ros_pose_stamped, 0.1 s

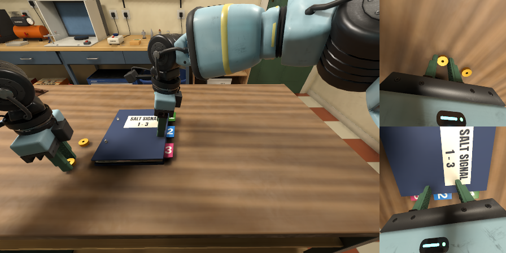R 599 4 41, 2 21 -98, 100 -4 1, 60. L 528 244 17, 0 0 -100, 99 11 0, 25. Base. Head -11 41. Camera 237 -16 340, 74 -14 -66, -19 -98 0
right_pose: {position: {x: 0.5986, y: 0.0037, z: 0.0410}, orientation: {x: -0.716, y: -0.690, z: -0.082, w: 0.071}}
right_gripper: {position: 0.0596}
left_pose: {position: {x: 0.5284, y: 0.2443, z: 0.0174}, orientation: {x: -0.668, y: -0.744, z: 0.000, w: 0.001}}
left_gripper: {position: 0.0250}
base: {forward: 0.0000, left: 0.0000, turn_left: 0.000}
head: {pan: -0.191, tilt: 0.716}

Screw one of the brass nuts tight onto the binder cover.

right_pose: {position: {x: 0.5986, y: 0.0040, z: 0.0391}, orientation: {x: -0.715, y: -0.691, z: -0.082, w: 0.070}}
left_pose: {position: {x: 0.5289, y: 0.2442, z: 0.0189}, orientation: {x: -0.668, y: -0.744, z: 0.000, w: 0.001}}
left_gripper: {position: 0.0118}
base: {forward: 0.0000, left: 0.0001, turn_left: 0.000}
